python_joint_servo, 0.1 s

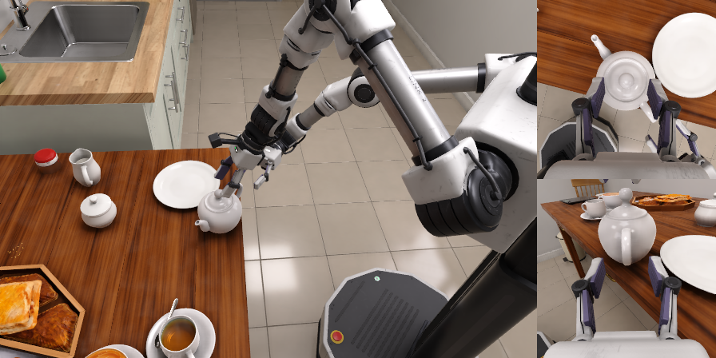R joints 78 -20 42 95 -76 36, 580 180 814, -12 99 -8, 99 12 0, 55. L joints 130 -10 114 95 23 148, 558 300 908, 28 46 -84, 85 -53 0, 55. Torso joints 657. Camera 77 753 1610, 41 -56 -72, -77 -63 4
right.servo_j([1.366, -0.344, 0.741, 1.659, -1.326, 0.623])
right.gripper.move(0.055)
left.servo_j([2.272, -0.174, 1.984, 1.662, 0.406, 2.581])
left.gripper.move(0.055)
torso.move(0.657)

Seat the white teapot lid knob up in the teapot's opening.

right.servo_j([1.425, -0.277, 0.852, 1.631, -1.392, 0.573])
left.servo_j([2.259, -0.254, 1.893, 2.083, 0.468, 2.378])
